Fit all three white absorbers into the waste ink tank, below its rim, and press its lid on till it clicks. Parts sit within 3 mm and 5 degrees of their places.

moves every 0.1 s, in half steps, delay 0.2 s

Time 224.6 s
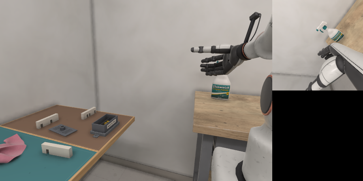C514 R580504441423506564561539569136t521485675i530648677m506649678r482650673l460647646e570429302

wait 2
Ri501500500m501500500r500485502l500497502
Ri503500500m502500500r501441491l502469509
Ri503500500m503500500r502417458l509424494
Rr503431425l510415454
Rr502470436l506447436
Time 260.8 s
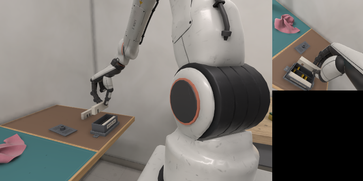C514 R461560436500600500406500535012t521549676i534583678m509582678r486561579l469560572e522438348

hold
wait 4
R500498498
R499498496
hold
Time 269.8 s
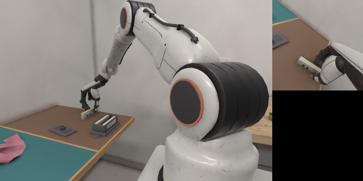C514 R434583476500600500407500537034t521539677i534594678m509595678r486557593l469555584e504473383

Rt500505500i500495500m500495500
Rt500505500i500495500m500495500
Rt500505500i500495500m500495500
Rt500505500i500495500m500495500
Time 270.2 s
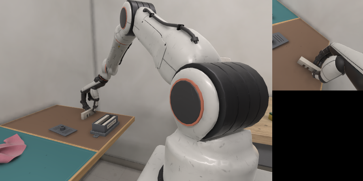C514 R434583476500600500407500537018t521547677i534587678m509587678r486557593l469555584e504473383

Rt500502500i500499500m500499500
Rt500506498i499498499m499498499r500500499l501500499
Rt501512496i499496498m499497498r500500496l501501496
Rt501514495i499494498m499494497
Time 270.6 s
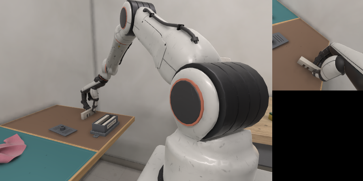C514 R434583476500600500407500537014t521548678i534583679m509584678r486557593l469555584e504473383

Ri499494498r500500496l501501496
Ri499493498m500493497r500500496l501501497
R502492498r500500496l501501497
R502474498r500501496l500501497
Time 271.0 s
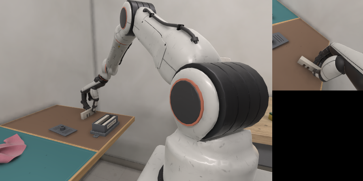C514 R434583476500600500407500537012t521550676i534584678m508584678r486557589l470557580e504473383

R501448496r500501496l500501497
R501422496500504500500
R501408496500510500500r499501496l500501497
R501410496502520502500
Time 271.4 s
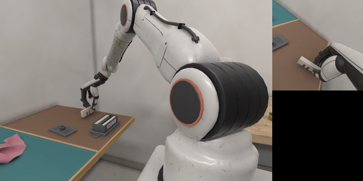C514 R434578476500600500407500537012t521550676i534583678m509584678r486558584l470558576e505471381

R501426494502532502500
R503444494502536502500r500502499l500501499
R503460492502536502500
R505474491503538504500
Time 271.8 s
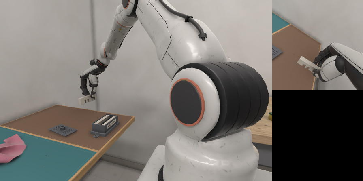C514 R434560476498600502414498552012t521550676i534583678m509584678r486558581l469559573e507460373

R505484489504536503500r499502499
R507492489504534503500
R504496487504532503500
R504498487504528501500
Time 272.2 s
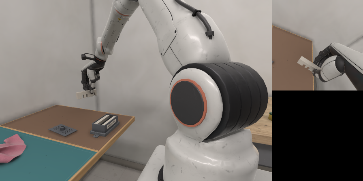C514 R435554474496600504432494574012t521550676i534583678m509584678r486560580l469560573e507452365

R507498489504524501500
R507500489504522503500
R507500491504520503500
R505498491504520501500
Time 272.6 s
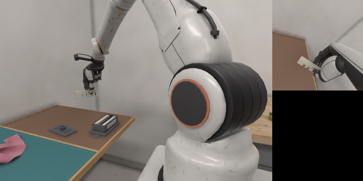C514 R436553472494600508451490586012t521550676i534583678m509584678r485561579l469560572e507448360

R505498489503520504500
R505498489503520504500
R507500491503520504500
R507498489505520505500
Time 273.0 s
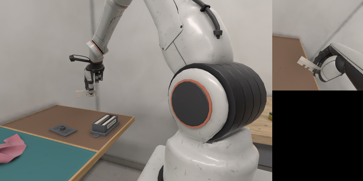C514 R437553470492599512467486593012t521550676i534583678m509584678r485561579l469560572e507446356

R506498487505524505500
R508498485505528507500
R510498483505530509500
R512498480506532511500
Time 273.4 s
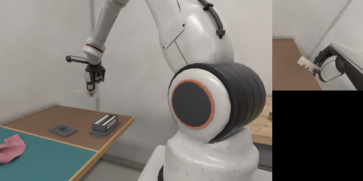C514 R438553469490598516484483597012t521550676i534583678m509584678r485561579l469560572e506444353

R511498478506534513500
R511500478504536514500
R513500476504536514500
R515502476502536514500
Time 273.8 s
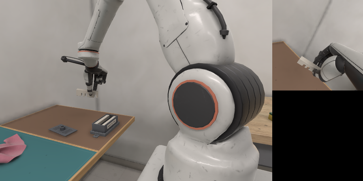C514 R440553465486596522507479597012t521550676i534583678m509584678r485561579l469560572e505443350

R515502476502534516500
R515500474500534516500
R514500472500534514500
R517500474498536514500
